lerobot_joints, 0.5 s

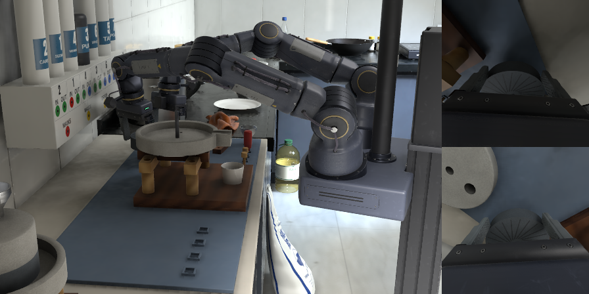R joints -19 73 28 44 -40 76 -31, 602 100 85, 3 12 -99, -96 29 1, 100. L joints 14 60 35 52 -43 81 -90, 633 206 88, -3 -13 -99, 96 -28 0, 100. Torso joints 512. Base. Camera -246 1548 565, 40 -87 -30, -91 -42 0
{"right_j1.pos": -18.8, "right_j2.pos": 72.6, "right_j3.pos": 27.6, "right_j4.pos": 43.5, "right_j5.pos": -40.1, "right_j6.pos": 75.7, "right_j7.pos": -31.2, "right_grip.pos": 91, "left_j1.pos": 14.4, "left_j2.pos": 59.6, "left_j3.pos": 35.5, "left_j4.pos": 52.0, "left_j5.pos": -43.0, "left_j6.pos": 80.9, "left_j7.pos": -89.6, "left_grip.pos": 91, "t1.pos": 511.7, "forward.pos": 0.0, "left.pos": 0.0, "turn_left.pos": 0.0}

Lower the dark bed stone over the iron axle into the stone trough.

{"right_j1.pos": -21.4, "right_j2.pos": 69.9, "right_j3.pos": 28.9, "right_j4.pos": 38.5, "right_j5.pos": -37.9, "right_j6.pos": 80.5, "right_j7.pos": -31.9, "right_grip.pos": 87, "left_j1.pos": 11.7, "left_j2.pos": 56.9, "left_j3.pos": 36.9, "left_j4.pos": 48.0, "left_j5.pos": -39.6, "left_j6.pos": 87.9, "left_j7.pos": -90.6, "left_grip.pos": 86, "t1.pos": 512.2, "forward.pos": -0.1, "left.pos": 0.0, "turn_left.pos": 0.0}
